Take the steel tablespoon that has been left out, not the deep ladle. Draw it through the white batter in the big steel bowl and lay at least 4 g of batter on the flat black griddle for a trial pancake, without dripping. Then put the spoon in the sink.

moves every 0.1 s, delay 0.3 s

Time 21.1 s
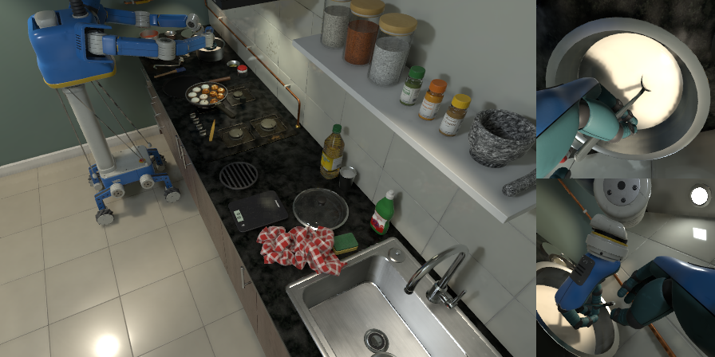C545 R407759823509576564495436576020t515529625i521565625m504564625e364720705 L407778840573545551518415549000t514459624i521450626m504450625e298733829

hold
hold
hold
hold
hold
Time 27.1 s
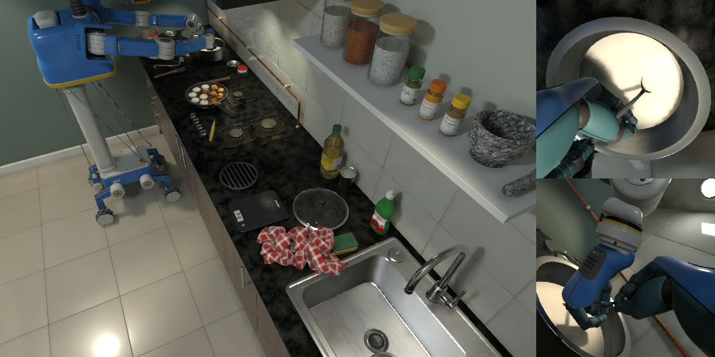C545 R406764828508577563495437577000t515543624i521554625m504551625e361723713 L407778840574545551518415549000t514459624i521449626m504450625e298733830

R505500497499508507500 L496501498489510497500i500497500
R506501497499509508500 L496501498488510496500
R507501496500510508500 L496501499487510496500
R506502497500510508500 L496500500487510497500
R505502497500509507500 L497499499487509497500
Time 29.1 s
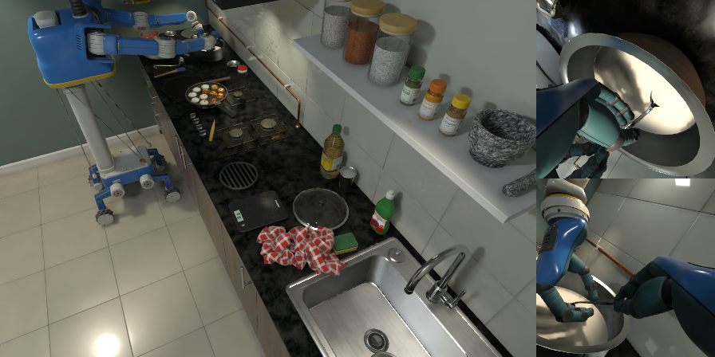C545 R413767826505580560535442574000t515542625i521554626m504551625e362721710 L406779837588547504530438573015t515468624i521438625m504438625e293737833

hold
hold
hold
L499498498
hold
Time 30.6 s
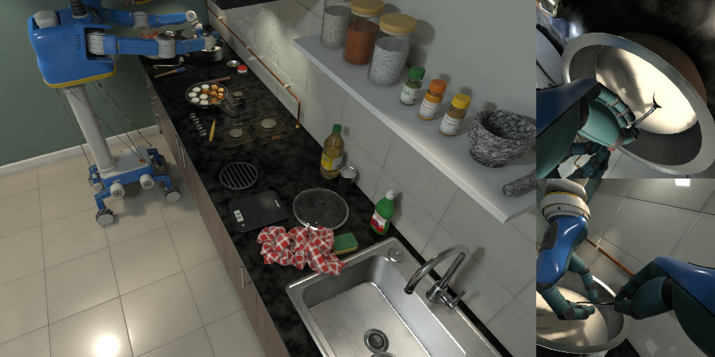C545 R413767826505580560535442574000t515542624i521554626m504551625e362721710 L406779837588547504530438573009t516466624i521442625m504441625e293737833

Lt499497501m500505500
hold
Lt500493498i499505498m500502499
Lt502486494i499510496m501503497
Lt502480491i498513494m501505496
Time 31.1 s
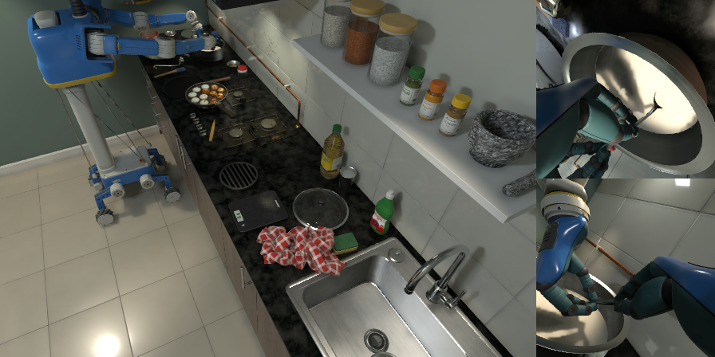C545 R413767826505580560535442574000t515542624i521554626m504551625e362721710 L406779837588547504530438573001t515463625i522448626m504448626e293737833

Lt502482492
Lt502481493i498514494m500507497
hold
hold
hold
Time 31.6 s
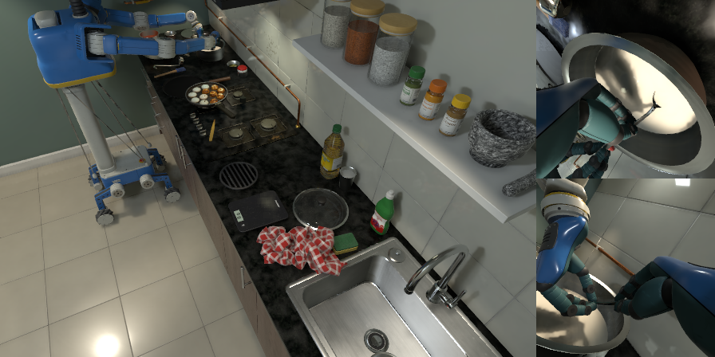C545 R413767826505580560535442574000t515542624i521554626m504551625e362721710 L406779837588547504530438573000t515461624i519449625m504448625e293737833

Rt502508497i500493497
Rt501503499i500498499m500499500
Rt500499500i500501500m500501500
Rt500497500i499503500m500504500
Rt500495500i499505500m500506500
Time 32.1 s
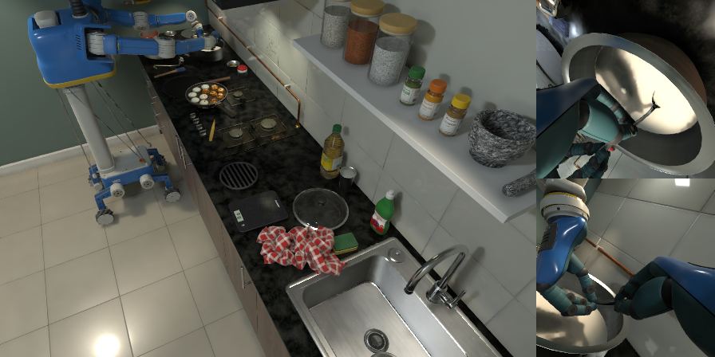C545 R413767826505580560535442574000t515542624i521554626m504551625e362721710 L406779837588547504530438573000t514461624i517449625m504448625e293737833

Rt500487500i500513500m500511499
Rt500489500i500511499m500512500
R499498499i501505499m500508500
Lt502481492i503515494
hold
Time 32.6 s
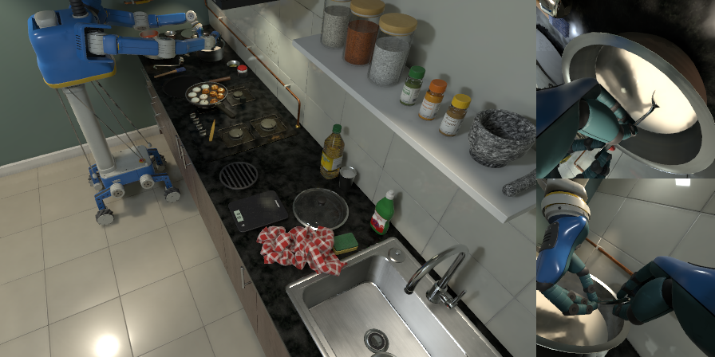C545 R413768826505580560535442574013t515533624i521564626m504560625e362721710 L406778837588547504530438573000t514461624i517449625m504449625e293737833

hold
hold
R501494496
R503489493
R505483488500501500500
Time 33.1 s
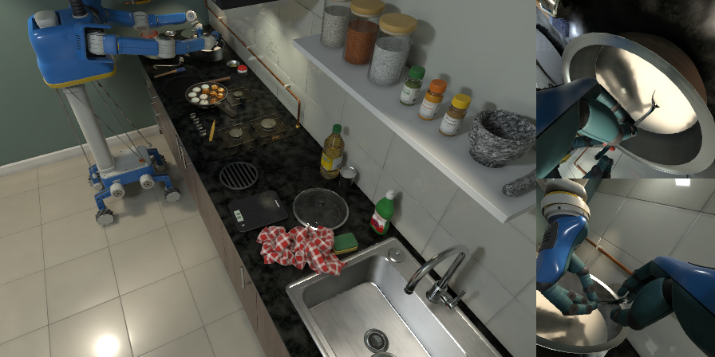C545 R413768826505580560535442574022t515529624i521566625m504565625e362721711 L406779837588547504530438573000t514462624i517450625m504449625e293737833

R505478484501502501500
R504473477503505503500 L498497498501499500500m501505498
R500472471504507504500 L498497498502498501500
R496471464506511506500 L498498497503497501500
R493469459508514508500 L499498497504496501500
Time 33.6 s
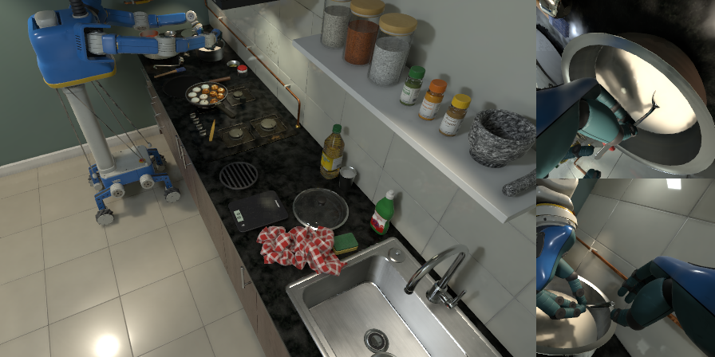C545 R415761821506579561537442573022t515529624i521566625m504565625e364716706 L406779837588547504530438573000t514462624i517450625m504449625e293737833

R490469455509516510500 L498499497505496502500
R488468455510517510500e496496448 L498498497505495502500
R487469455510517510500e493494451 L498499498505495502500
R487469455510517510500 L498500498505495502500
R487470456509516510500 L499500500505495502500
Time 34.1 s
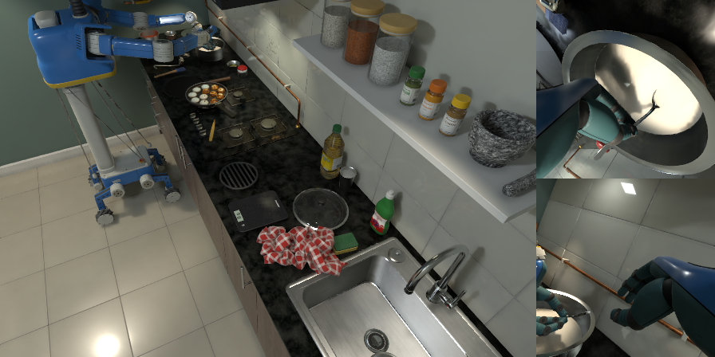C545 R414748804510573567556440557022t515529624i521566625m504565625e367711682 L406779837587549511528435571000t514462624i517450625m504449625e292737834

R487470457509517510500 L500500500504495502500
R487469456509517510500 L501501501503495502500
R488469456509517510500 L500501502503495501500
R488469456510517510500e484481470 L500501503503495501500
R487469457510517510500 L500500502503495501500
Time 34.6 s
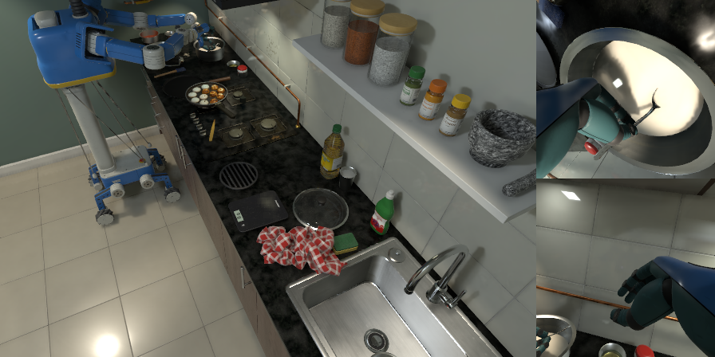C545 R408731779520563575581446523022t515529624i521566625m504565625e363707658 L406779837583551523524430567000t514462624i517450625m504449625e292737833

R487468458509517510500 L501500502502496501500
R487468457509517510500 L501497500505496502500
R488468457509518510500 L504483492523492506500
R488469457509517510500 L507467483544488508500
R488469458509516510500 L507456481558491506500
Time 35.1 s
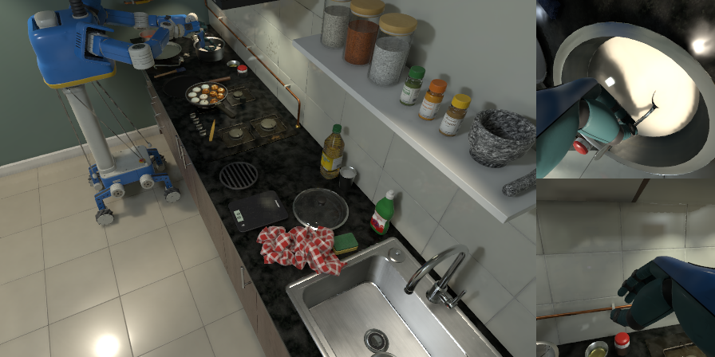C545 R404715757533555577591461489022t515529624i521566625m504565625e354698642 L407781838580551532520427566000t514462624i517450625m504449625e294736832

R489471459509516509500 L502458484558497505500
R490474465508514508500 L498471489543506505500
R491478473506511507500 L494487491525511505500
R492482481504509505500 L490498490508513504500
R493486488503507504500 L487499486498512502500
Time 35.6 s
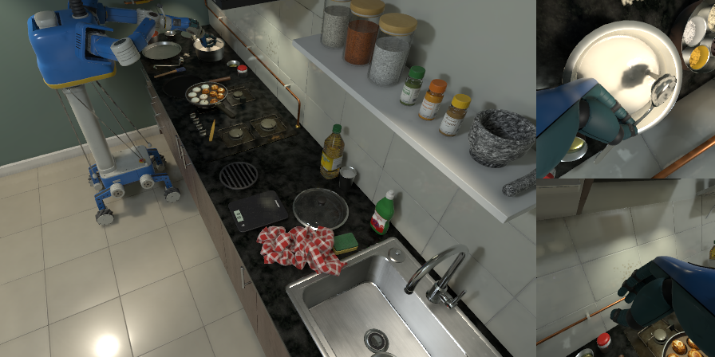C545 R399702737545550574589479460022t515529624i521566625m504565625e342687630 L409766834570522568524403506000t514462624i517449625m505450625e306726821

R495491493502504502500 L490498490496507501500
L495498495498503500500
hold
hold
Lt501480492
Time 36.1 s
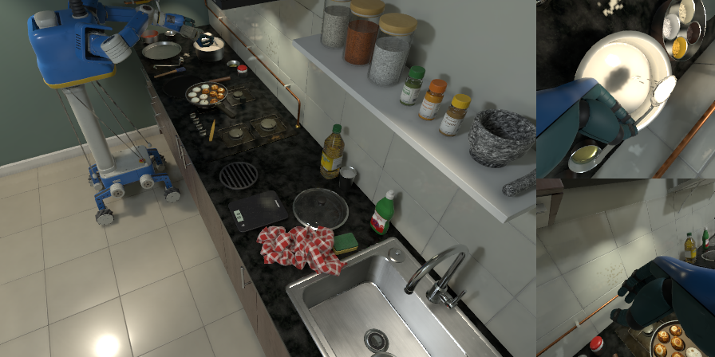C545 R397694727551549571584490446022t515529624i521566625m504565625e335682626 L406762827581514557528405484000t514462624i517449625m505450625e303726826

hold
hold
R497497502 L498498503
L498498503
R498498502
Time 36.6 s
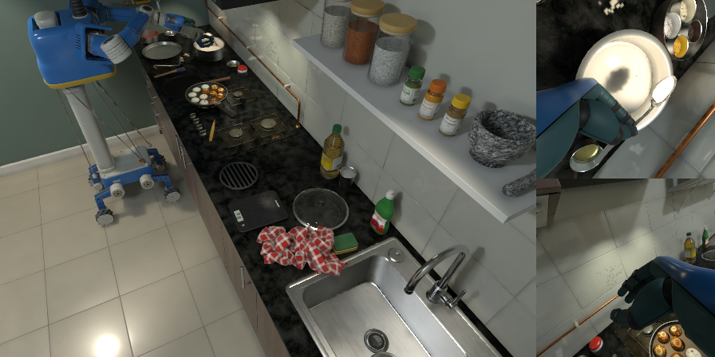C545 R397695727551549571584490446022t515529624i521566625m504565625e334682626 L406763826581514557527405484000t514461624i517449625m505450625e303726826

hold
hold
hold
hold
hold
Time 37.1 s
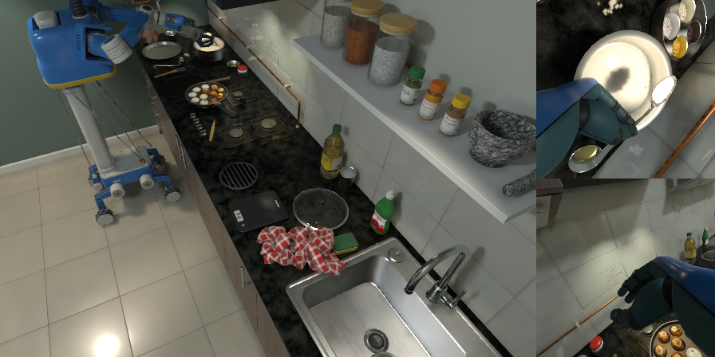C545 R397694727551549571584490446022t515529624i521566625m504565625e335682626 L406763827581514557527405484000t514461624i517449625m505450625e303726827

hold
hold
L496497494500501500500
L493496488500502500500
L491495483500503500500
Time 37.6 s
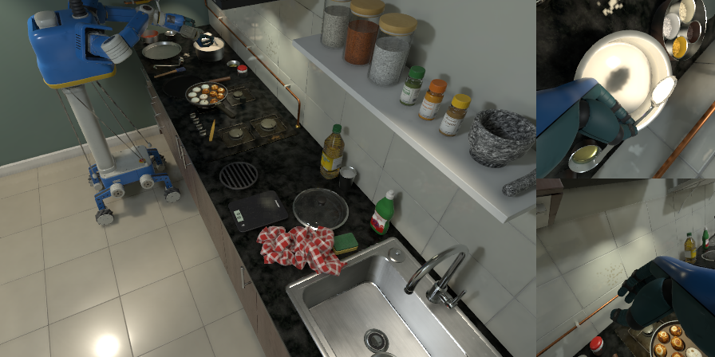C545 R397694727551549571584490446022t515529624i521566625m504565625e335682626 L406763827581514557527405484000t514461624i517449625m505450625e303726827

L490495479501504499500
L488496474501505499500
L486497469501507499500
L484497465501507500500
L483497462501507499500
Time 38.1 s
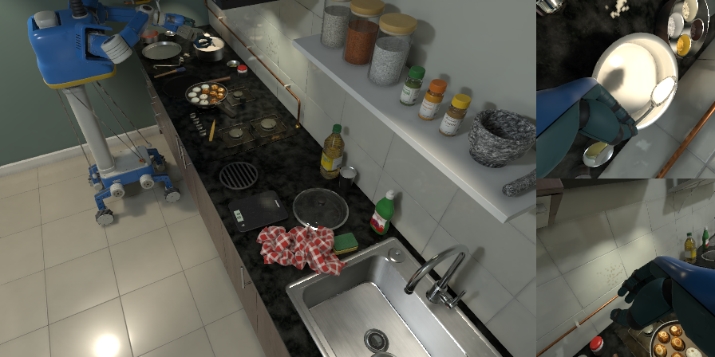C545 R397694727551549571584490446022t515529624i521566625m504565625e335682626 L403761819584513553526405482000t514461624i517449625m505450625e302726827

L483498460501508499500
L483499460501508499500
L483500460501508499500
L483499461501508499500
L483500462501508499500
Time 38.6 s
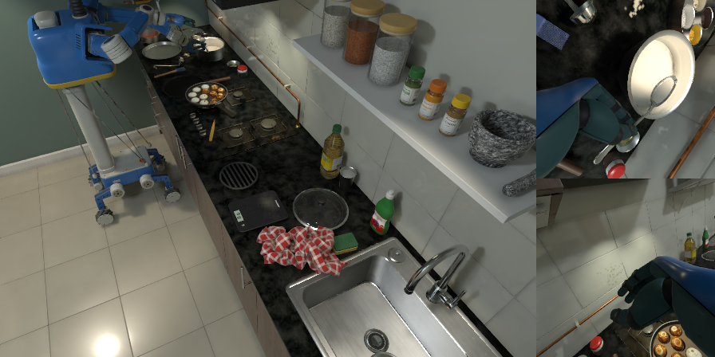C545 R397694727551549571584490446022t515529624i521566625m504565625e335682626 L396761800590511542522405478000t514461624i517449625m505450625e302728827

L483501461501508500500
L482504462501507500500
L482506462501508499500
L482509464501508499500
L482511464500508500500
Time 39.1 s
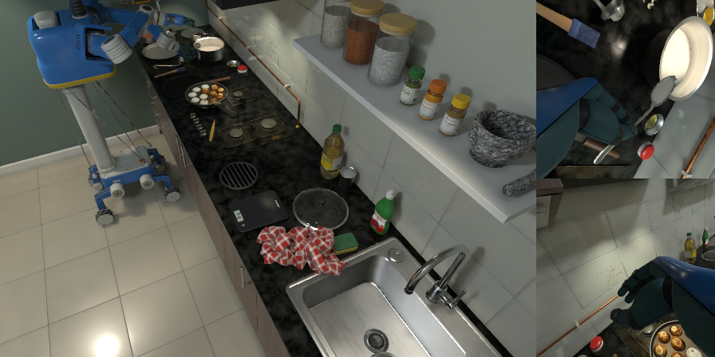C545 R397694727551549571584490446022t515529624i521566625m504565625e335682626 L389762779595510529518405473000t514461624i517449625m505450625e303730823

L482513464500507500500
L481514464500507500500
L481514464500508500500
L481514465500508500500
L482514465500508500500t500480492i502516493
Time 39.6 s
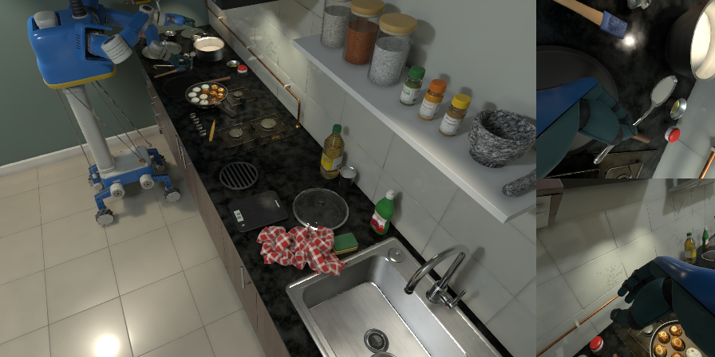C545 R397694727551549571584490446022t515529624i521566625m504565625e335682626 L380768760598509517514406470000t514461624i517449625m505450625e306734816

L482514465500508500500
L482514464500508500500i500514494
L481514464499508500500i497506497m500507496
L482514465499508500500
L483513467499507501500t504481492i499510496
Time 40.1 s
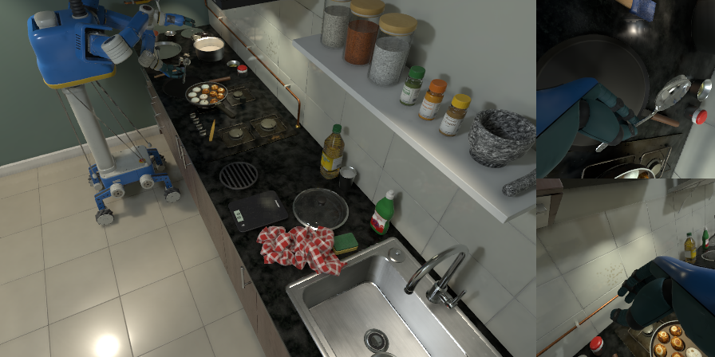C545 R397694727551549571584490446022t515529624i521566625m504565625e335682626 L372776741600509503510406468000t513462624i524452625m505447626e307738807

L485511471496507501500
L487509477492506502500
L490506484488504504500t503482493i498513495
L493503491484503506500
L496499499479502507500
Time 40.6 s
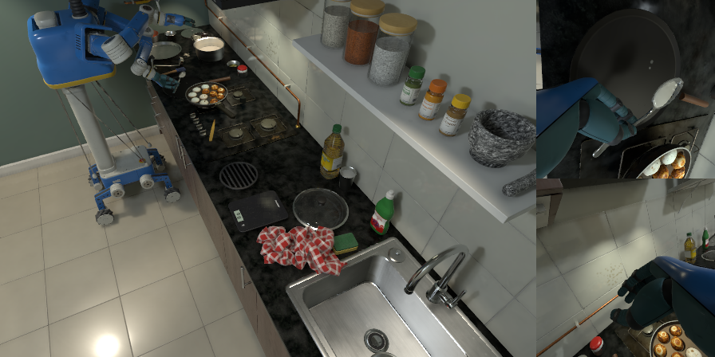C545 R397694727551549571584490446022t515529624i521566625m504565625e335682626 L364783724599510490507404471000t513460623i522448626m504448625e307743797

L499497504476501508500
L501494508474501509500
L501492511474501508500
L502488515474501508500t504481492i499513494
L502487516475502507500
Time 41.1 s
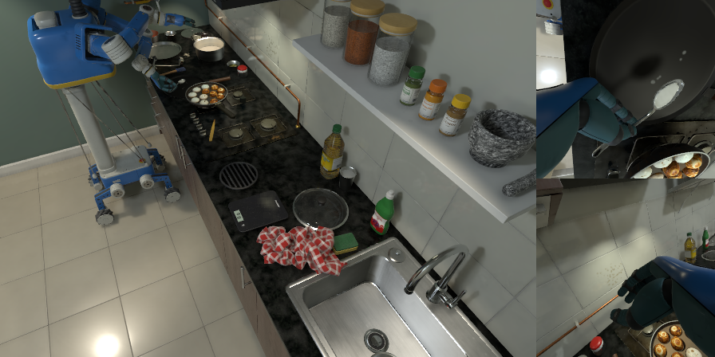C545 R397694727551549571584490446022t515529624i521566625m504565625e335682626 L363784721597516482517402504000t513461624i521449626m504448625e302748804

L503485518474502507500e476506533
L503485518474502507500
L503484519474501507500
L503485518475501507500t505481493
L503486517476501506500
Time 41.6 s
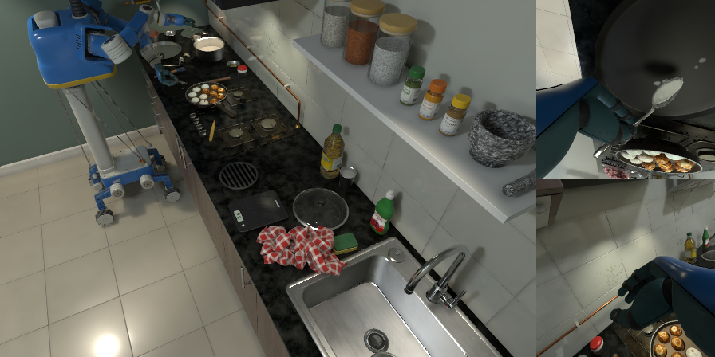C545 R397694727551549571584490446022t515529624i521566625m504565625e335682626 L364780727594519473529414542000t513461624i520449626m504448625e292752821

L503487514480501505500
L501491510486501504500
L501494506492501502500
hold
hold
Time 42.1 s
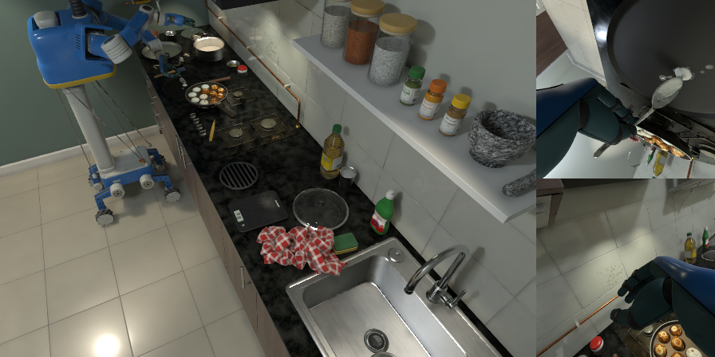C545 R397694727551549571584490446022t515529624i521566625m504565625e335682626 L366772736592516463539444573000t513461624i520449626m504448625e283750834

hold
Lt506481492
L497500498503500499500
L496502495508499497500
L495506488517499495500
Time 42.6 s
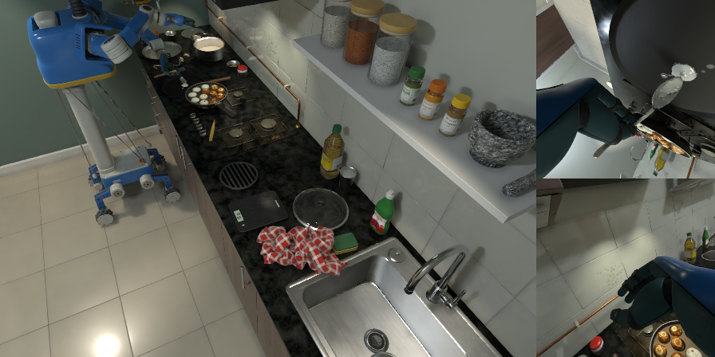C545 R397694727551549571584490446022t515529624i521566625m504565625e335682626 L366772736591515462540448576000t513461624i520449626m504448625e282748836

L494509482526499493500
L494511477533499491500
L494512476536498489500e530500459
L493513476538498489500
L493512479538498489500
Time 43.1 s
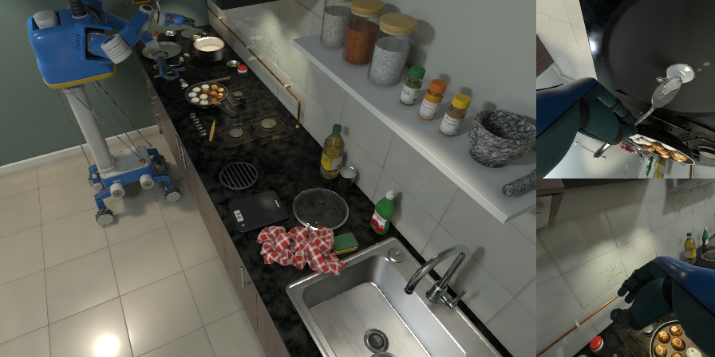C545 R397694727551549571584490446022t515529624i521566625m504565625e335682626 L365775731593518467535427559000t514460624i520449626m504448625e286750830

L495510486538498488500
L496508493537498488500
L498505500535499488500
L499502504533499489500
L499501505526499491500e508492474
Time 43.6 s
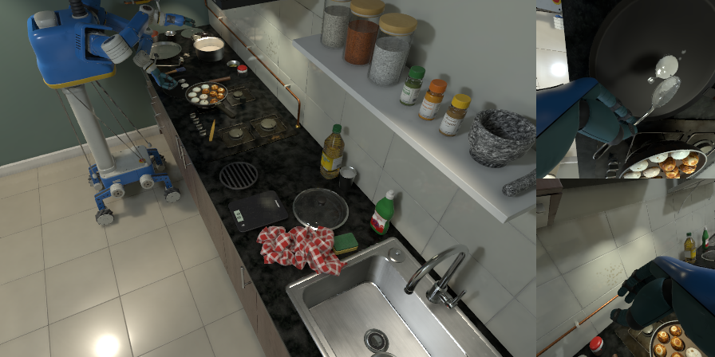C545 R397694727551549571584490446022t515529624i521566625m504565625e335682626 L363782722597516482516401501000t514460624i520449626m504448625e302747808

L499500504519499494500e502501482
L499500503510500497500t507481492e499505491
hold
L498499501500500500500
hold
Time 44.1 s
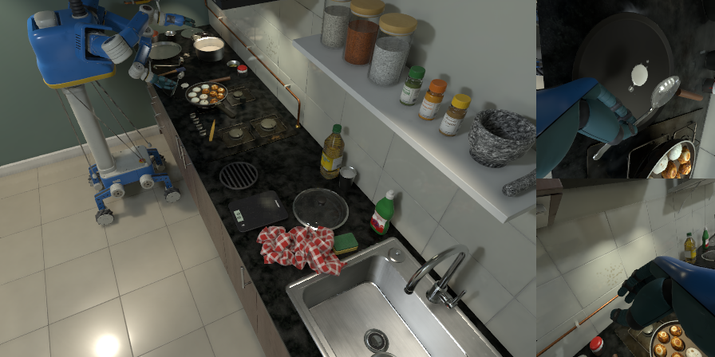C545 R397694727551549571584490446022t515529624i521566625m504565625e335682626 L363783723599508489502410456000t514460624i520448626m504448625e308741793

hold
L499498500
hold
L500498500
hold
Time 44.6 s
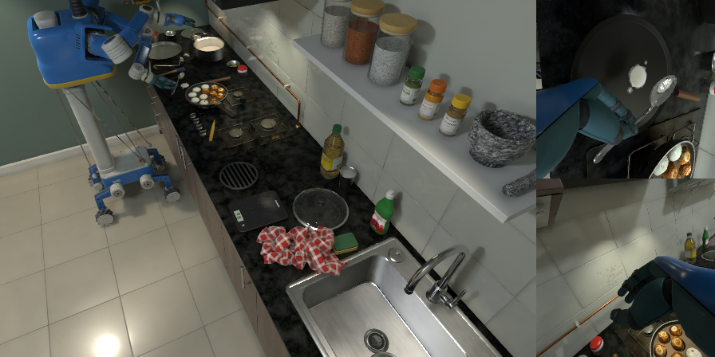C545 R397694727551549571584490446022t515529624i521566625m504565625e336682626 L363783723599508488502411455000t515460624i520448626m504449625e308742793

L499499500
hold
hold
hold
hold
